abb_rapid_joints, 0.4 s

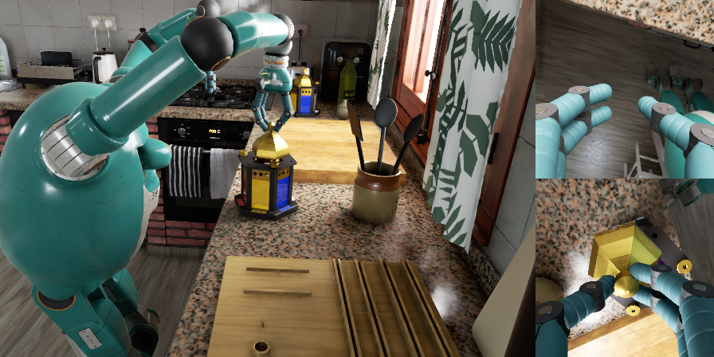R joints 139 40 -99 79 -48 88 96, 455 -8 262, -3 1 -100, -82 57 3, 11, tips 0 -15 145, 12 13 146, -12 13 146. L joints 103 108 -53 118 -56 112 -46, 299 370 281, 0 0 -100, 1 -100 0, 24, tips 0 21 146, 12 -20 146, -12 -20 147. Torso joints 465. Base. Camera 302 -1084 580, 12 91 -40, 99 -12 3
T_ROB_R: MoveAbsJ [139.1,40.5,-98.7,78.8,-48.0,88.2,96.0], vmax, fine, tool0;
T_ROB_R: g_MoveTo 11.3;
T_ROB_R: Set_thumb [0.0,-15.4,144.7];
T_ROB_R: Set_index [11.5,12.8,146.4];
T_ROB_R: Set_middle [-11.5,13.1,146.1];
T_ROB_L: MoveAbsJ [103.4,107.9,-53.4,118.0,-55.8,111.9,-45.8], vmax, fine, tool0;
T_ROB_L: g_MoveTo 23.8;
T_ROB_L: Set_thumb [0.0,21.0,145.9];
T_ROB_L: Set_index [11.5,-19.9,146.2];
T_ROB_L: Set_middle [-11.5,-19.9,146.7];
Set_torso [464.7];
Set_base [0.0,0.0,0.0];

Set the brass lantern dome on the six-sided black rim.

T_ROB_R: MoveAbsJ [138.3,32.1,-97.7,72.6,-47.8,87.0,98.2], vmax, fine, tool0;
T_ROB_R: g_MoveTo 0.0;
T_ROB_R: Set_thumb [0.0,2.5,136.4];
T_ROB_R: Set_index [11.5,-0.9,140.6];
T_ROB_R: Set_middle [-11.5,-0.7,140.3];
T_ROB_L: MoveAbsJ [103.4,107.9,-53.4,118.1,-55.8,111.9,-45.8], vmax, fine, tool0;
T_ROB_L: g_MoveTo 23.7;
T_ROB_L: Set_thumb [0.0,20.9,145.9];
T_ROB_L: Set_index [11.5,-20.2,146.2];
T_ROB_L: Set_middle [-11.5,-19.2,146.2];
Set_base [0.1,-0.1,0.0];
